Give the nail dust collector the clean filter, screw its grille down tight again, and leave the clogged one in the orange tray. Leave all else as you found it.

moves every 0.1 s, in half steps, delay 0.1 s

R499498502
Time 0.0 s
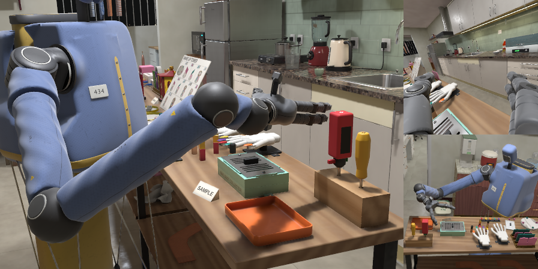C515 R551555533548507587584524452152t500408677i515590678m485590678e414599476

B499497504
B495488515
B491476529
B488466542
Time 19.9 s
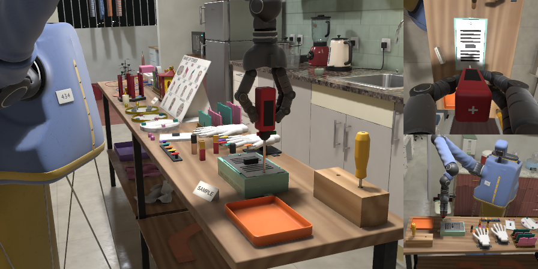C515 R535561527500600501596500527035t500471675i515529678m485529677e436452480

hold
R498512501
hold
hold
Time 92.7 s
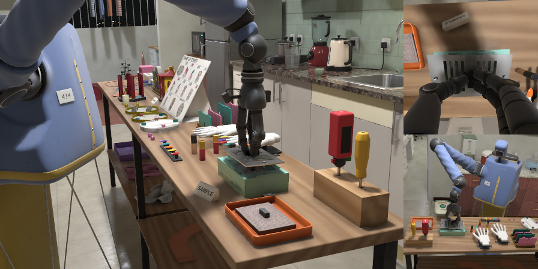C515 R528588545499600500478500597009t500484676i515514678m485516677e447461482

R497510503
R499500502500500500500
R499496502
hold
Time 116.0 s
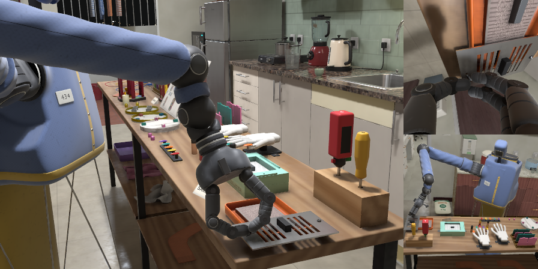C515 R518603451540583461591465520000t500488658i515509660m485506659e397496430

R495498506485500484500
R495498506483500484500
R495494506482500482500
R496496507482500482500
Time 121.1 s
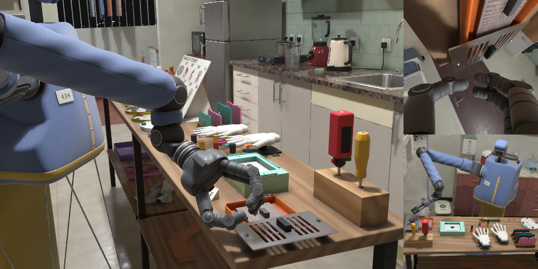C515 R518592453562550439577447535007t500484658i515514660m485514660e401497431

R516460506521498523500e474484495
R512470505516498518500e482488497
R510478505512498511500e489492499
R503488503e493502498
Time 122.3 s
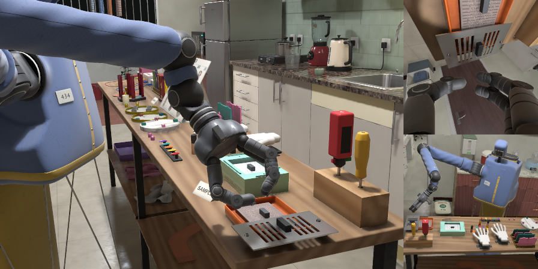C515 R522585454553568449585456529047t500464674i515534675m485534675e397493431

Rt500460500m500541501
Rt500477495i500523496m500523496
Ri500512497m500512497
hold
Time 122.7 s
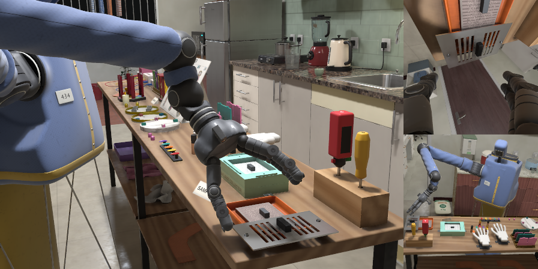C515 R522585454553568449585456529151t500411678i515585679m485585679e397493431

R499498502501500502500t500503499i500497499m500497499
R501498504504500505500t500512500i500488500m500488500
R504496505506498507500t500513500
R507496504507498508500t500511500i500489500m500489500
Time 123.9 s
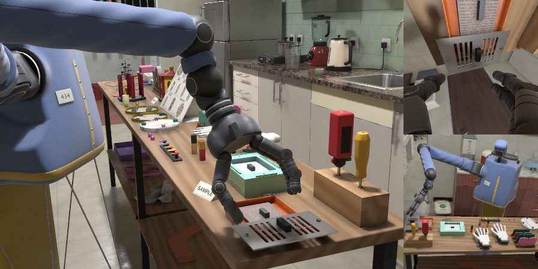C515 R526587455541582461591467525096t500436677i515554678m485554678e401491433

R507498502509500508500t500509500i500488500m500488500
R507498504509500508500t500509500i500488500m500488500e512496507
R507496504509498510500t500509500i500488500m500488500
R507496504509498510500t500511500i500488500m500487500
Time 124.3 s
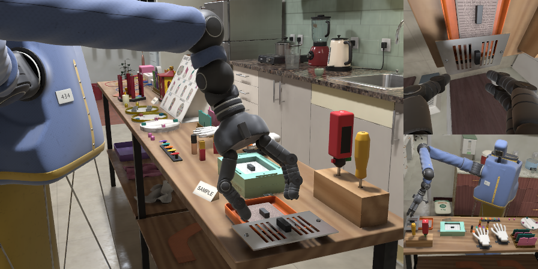C515 R527587455536587466592471524074t500445677i515541678m485542678e403491434

R507498502509500510500t500511500i500487500m500487500
R507500502507500510500t500512500i500493500m500493500
R507498504507498510500t500512500i500494500m500494500
R507498504509498510500t500513500i500496500m500496500
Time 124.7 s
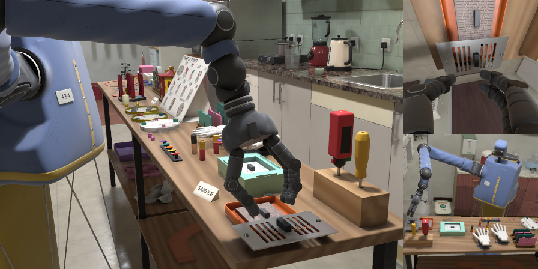C515 R529588455530591472594476523046t500458677i515528679m485528679e406490436

R507498504509500508500i500499499m500499499
R507498504509500508500t500503499i500496499m500496499e520494511
R507498504509498510500t500504500i500499500m500499500e524486516
R507498504509498510500t500503499i500499500m500499500e522484517
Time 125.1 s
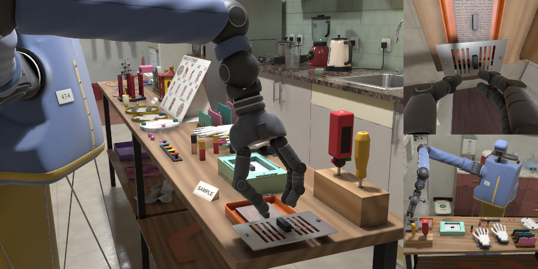C515 R530588455524595479596481522031t500470677i515524678m485524678e410489438

R505498503507500510500t500506498i500498499m500497499
R507496502507500510500t500501500i500499500m500499500e525494515
R507500502509500510500t500503499i500497499m500497499
R507498504509498508500t500503500
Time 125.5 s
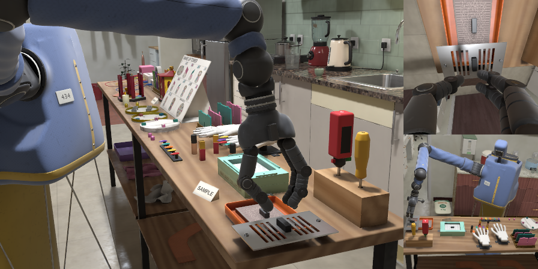C515 R532589456516598485597487522025t500475676i515522677m485522677e415486442

R507498504509498508500t500500501i500502501m500502501
R507498502507500510500t500499501m500503501
R507500504507500510500
R507500504509498510500i500501500e535498521
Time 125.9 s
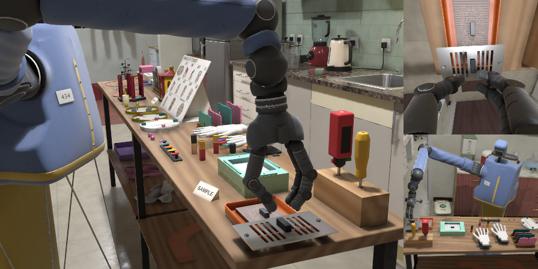C515 R534589456509599492597493522025t500475676i515523678m485523678e420486444

R507500504509498510500e532490524
R507498504507500508500
R505498503507500508500e530492524
R502498501
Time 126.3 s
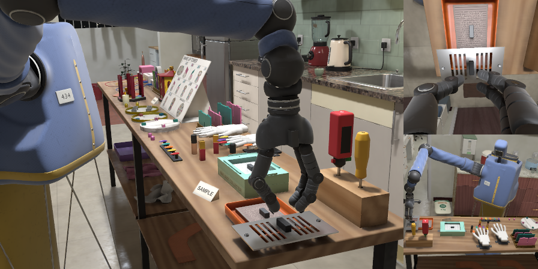C515 R536590457501600499597499523026t500475677i515524678m485524678e427483450

hold
hold
hold
hold
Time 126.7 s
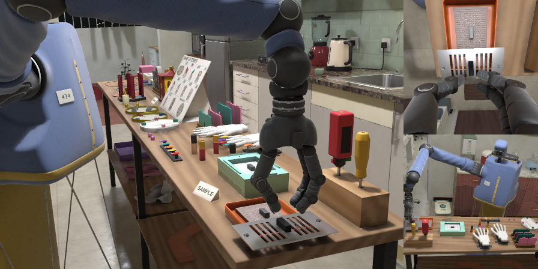C515 R536590456500600500597500523026t500475677i515524678m485524678e428482451

hold
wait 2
R497506509500498500500
R494516516
R493522519500498500500
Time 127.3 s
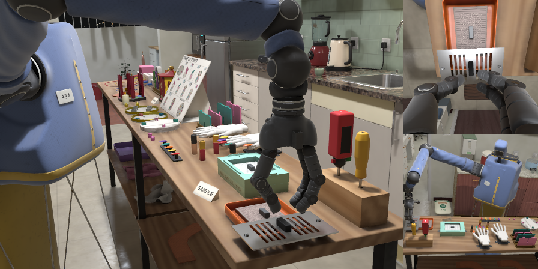C515 R536591457500600500597500524026t500475677i515524678m485524678e428483450

R494524516500496500500
R497522509
R499520504
R499520502
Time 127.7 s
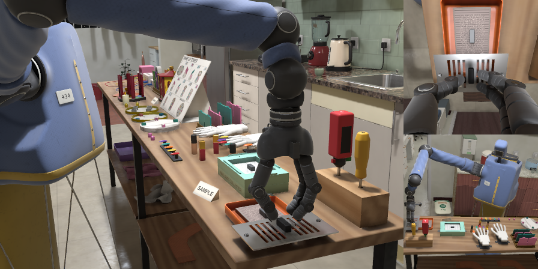C515 R535597460500600500597500525026t500475677i515524678m485524678e428486449

R499518502
R497510503
hold
hold
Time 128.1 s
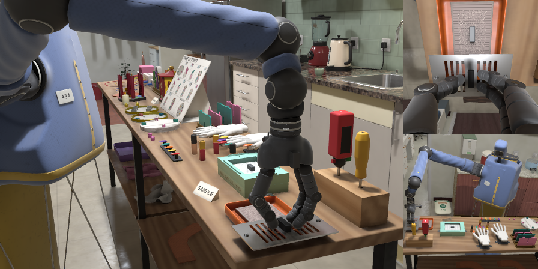C515 R535601460500600500597500525026t500475677i515524678m485524678e429488449

Rt500504500i500496500m500496500
Rt500505500i500495500m500495500
Rt500505500i500495500m500495500
Rt500505500i500495500m500495500
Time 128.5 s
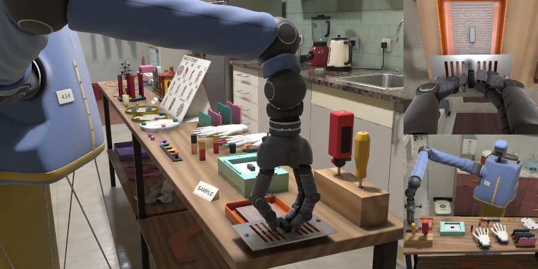C515 R535600460500600500597500525017t500480677i515519678m485519678e429488449

Rt500505500i500495500m500495500
Rt500505500i500495500m500495500
Rt500499500i500495500m500500499
R499496502t500503499i500498499m500497499
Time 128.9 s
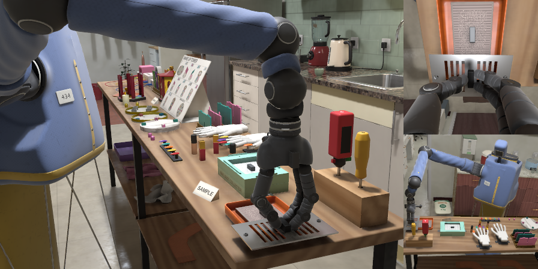C515 R535600460500600500597500525011t500482677i515515679m485517679e429488449

Rt500509496i500494497m500493497
Rt500515494i500491496m500489496
Rt500516493i500490496m500489496
Rt500515494m500489496
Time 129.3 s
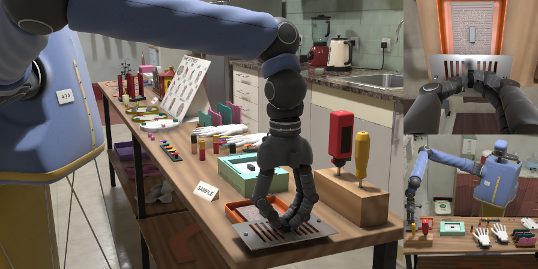C515 R535600460500600500597500525009t500484676i515515678m485516678e429488449

Rt500514494
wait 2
R499480502
R499462502e500484508
R499450504e499476511
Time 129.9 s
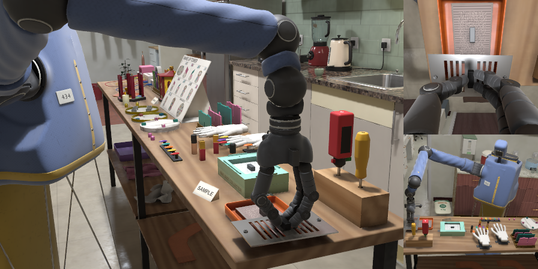C515 R535598460500600500597500525009t500484676i515515678m485516678e428487449

R497448509500498500500
R497448524500488500500
R494454543500478500500
R493460561498470501500
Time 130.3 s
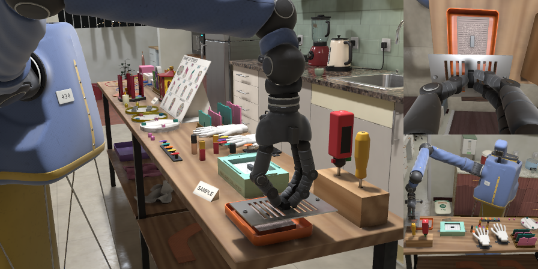C515 R534587464501600500594499533009t500484676i515515678m485516678e427480451

R494468571498466501500
R495480575500464500500e512480519
R493492573501462502500e514484519
R492496571501462502500e515490516
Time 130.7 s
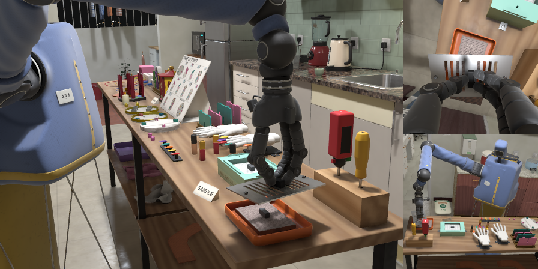C515 R533583479500600499582500557009t500484676i515515678m485516678e428475455

R493498573500464500500e515492516
R493496573500464500500e515492516
R493496573501464502500e518492518
R492496571502464501500e518492520
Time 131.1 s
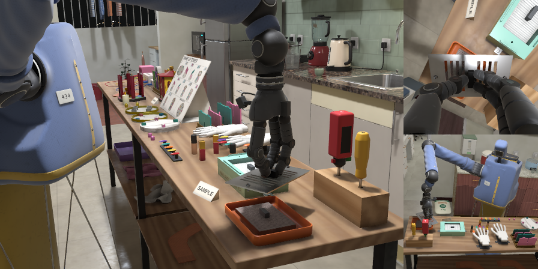C515 R532583494500600499564501577009t500484676i515515678m485516678e431472459

R493498573502462499500e518492520
R493496573500462500500e519492521
R493494573500464500500e522490525
R493496573500464500500e522492525
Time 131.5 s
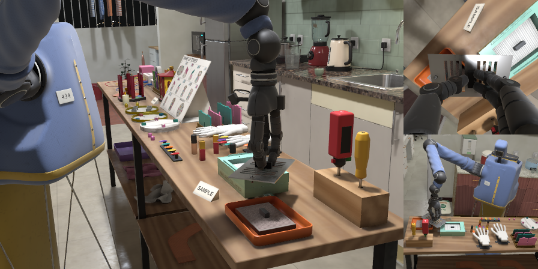C515 R531583510500600499540501592009t500484676i515515678m485516678e435469464

R492496571500464500500e522492525
R493498573501464502500e523492527
R493496573502464501500e523492529
R493496573500462500500e523492529
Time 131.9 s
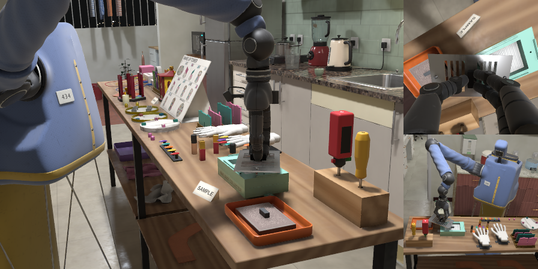C515 R529583525500600500513501599009t500484676i515515678m485516678e439466471

R492498571500462500500e523492529
R492506571502464501500e528496529
R493512567502468501500
R496518556500472500500
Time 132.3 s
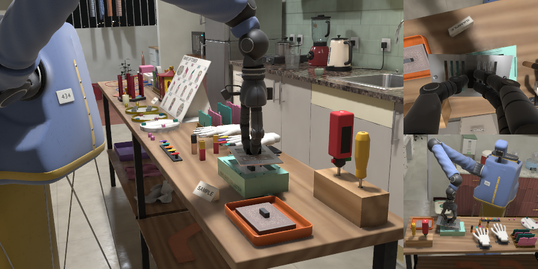C515 R528584538500600500490500599009t500484676i515515678m485516678e443464476

R496520541500480500500
R497520524500488500500
R497518511i500489495
hold
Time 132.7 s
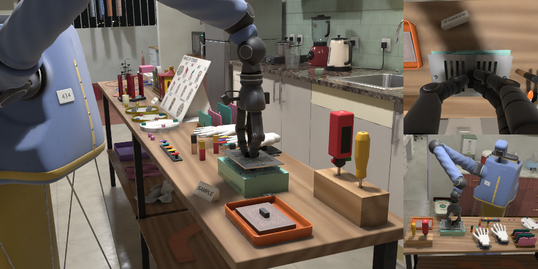C515 R528590546499600499476501597009t500484676i515515678m485516678e448465480

R499500502
hold
hold
R499498502501498498500
hold
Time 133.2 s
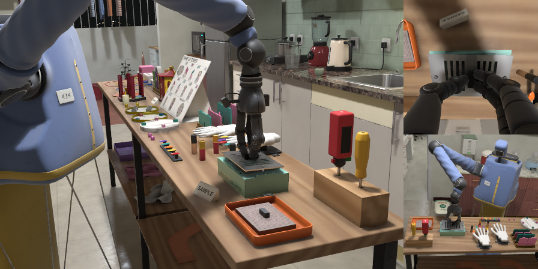C515 R528590546500600500476500597008t500484676i515515678m485516678e449466480

R498500501501498498500
R498500501502496499500
R498500501502496499500
hold
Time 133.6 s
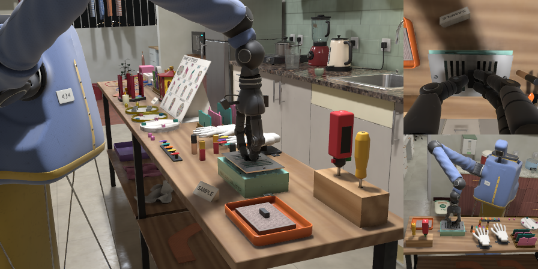C515 R528591545501600501474499596008t500484676i515515678m485516678e447467478

R499498502499498498500
hold
hold
hold
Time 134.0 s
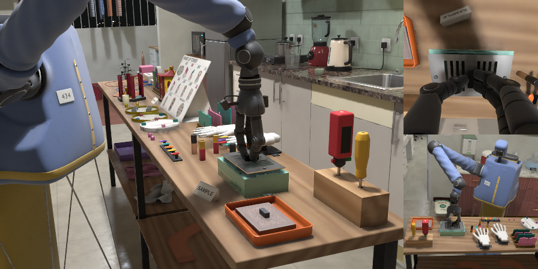C515 R528591545502600501473499596008t500484676i515515678m485516678e447467478

R498498501
R498500501
R499500502
hold
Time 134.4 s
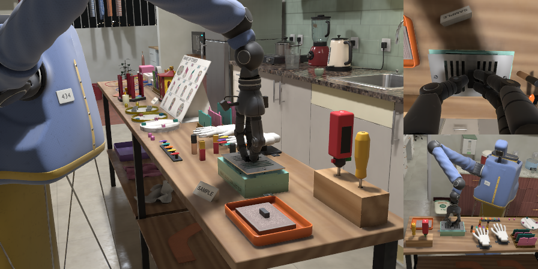C515 R528591545502600501473499596008t500484676i515515678m485516678e447467477

hold
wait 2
R497498503
R497498505
hold
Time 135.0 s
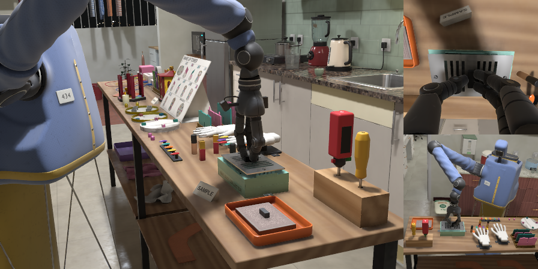C515 R528592545502600501473499596008t500484676i515515678m485516678e447467477

R497496505
hold
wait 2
R499498502
R499498502502500499500
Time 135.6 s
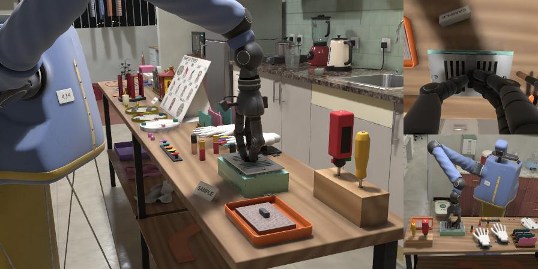C515 R527592546502600501473499596008t500484676i515515678m485516678e448467477

R501500502502500501500
hold
hold
hold
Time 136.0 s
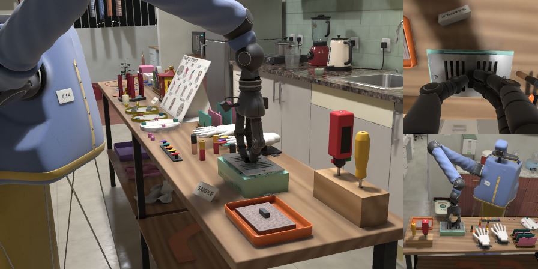C515 R528592546501600503473498596008t500484676i515515678m485516678e448468477

hold
R498502501
R498506501
R499508502e502506499
R499506502e502506499
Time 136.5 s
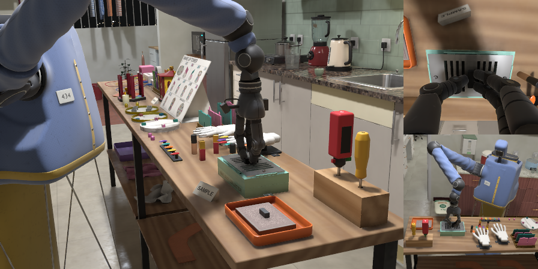C515 R528593545501600503473498596008t500484676i515515678m485516678e448469477

R499496502
hold
hold
hold
hold
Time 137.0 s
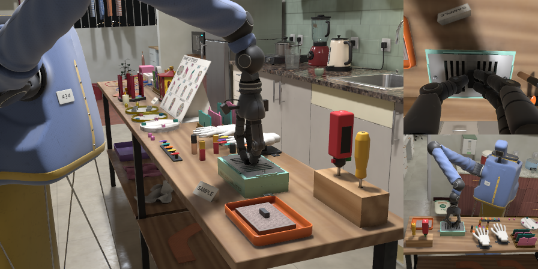C515 R528594545501600503473498596008t500484676i515515677m485516678e448468477

hold
Ri500490496
Rt500506497i500495498m500495498
Rt500499500i500501500m500501500
Rt500498500i500502500m500502500
R499498502t500498500i500503500m500503500
Rt500497500i500503500m500504500
Rt500494500i500506500m500506500
Rm500504500
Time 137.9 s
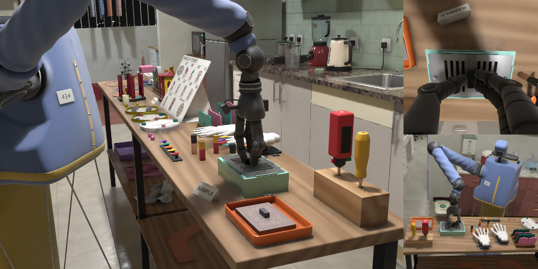C515 R528594545501600503473498596016t500480676i515518678m485520678e448468477

Rt500496500
Rm500501500
Ri500501500
R499486502
R498470501t500499500i500502500m500501500
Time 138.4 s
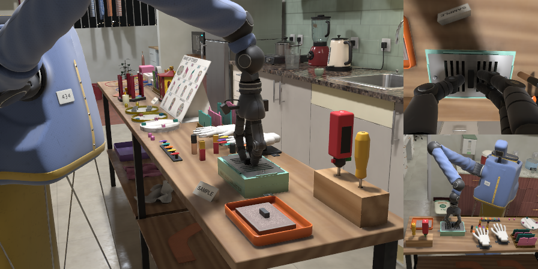C515 R528594545501600503473498596025t500475676i515523678m485523678e448468477

R506460498499508496500t500490500i500510500m500509500
R515462494495518491500t500482500i500518500m500518500
R522466489492526488500t500477500i500523500m500523500
R528466488492530486500
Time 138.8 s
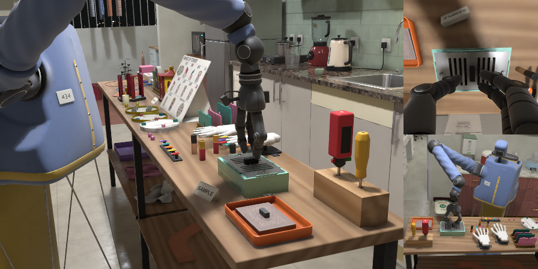C515 R530586544506600500481501598050t500463677i515535678m485535678e445465477

R531468486491532484500
R531472486489534484500e503484518
R530478487489534484500e508486521
R530484487489532484500e512492519
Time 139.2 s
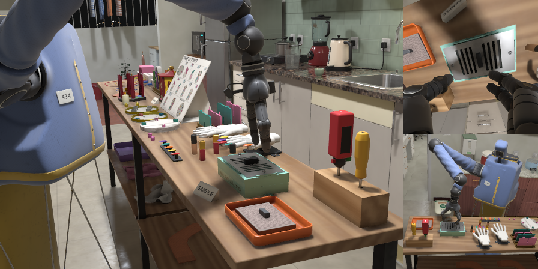C515 R536581541514599493503507600075t500450677i515548678m485548678e445462479

R531490486490532482500e516498520
R531494486490532482500
R530496487489532484500
R530498487489532484500
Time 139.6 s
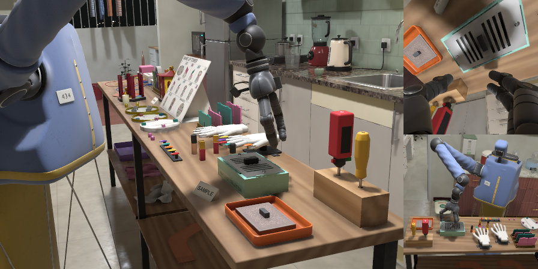C515 R544579537523596482528512595075t500450676i515548678m485548678e448461484

R532498488489532484500
R532498488491532484500
R531498486490532482500e527494550
R531498486489532483500e526478567
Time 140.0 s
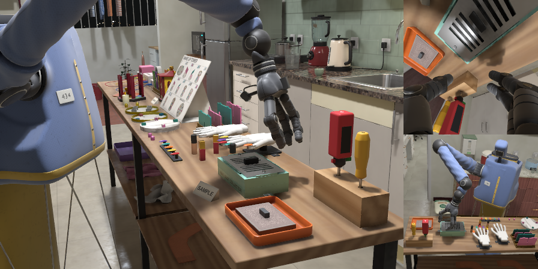C515 R552579533527591468555513583075t500450676i515548678m485548678e455460494

R530496489489532484500e529484571
R530496489489532484500e534502559
R531500486489532484500e534508559
R533500486491532484500e534500573
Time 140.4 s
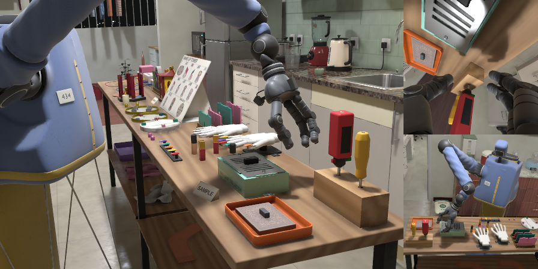C515 R559579529528585454574511566075t500450676i515548678m485548678e461458508

R532498488491534484500e535502575
R532496488489532483500e538518566
R530502487489530484500e538524564
R528504488492528486500e534518571
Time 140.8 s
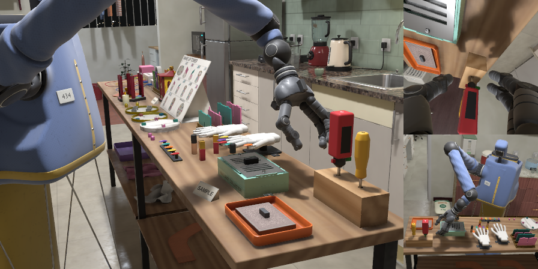C515 R565579526525579444588506548075t500450676i515548678m485548678e466458519

R522500491492524488500e528514565
R515500495493516492500
R508500500496510495500
hold
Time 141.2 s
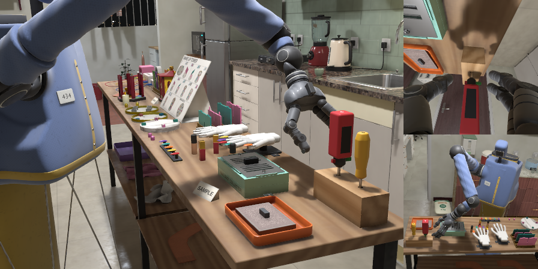C515 R571580523520574435595501531075t500450676i515548678m485548678e472462532

hold
hold
R505498488t500501500i500499500m500499500
R512498471500502500500t500504500i500497500m500497500
